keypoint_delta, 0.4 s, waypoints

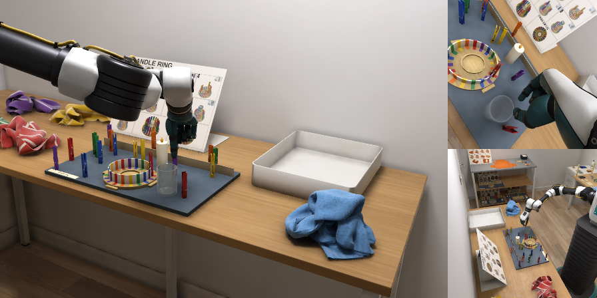R -116 457 1167, -2 99 -12, 3 12 99, 6, tips 15 32 124, 16 62 125, 6 44 74, -10 40 66, -21 39 59. Base. Camera 586, 1 36 93, 100 -3 0

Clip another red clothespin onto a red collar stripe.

R516501487453499529477498512t500500500i499500500m500500499r500500500l500500500 B500500500
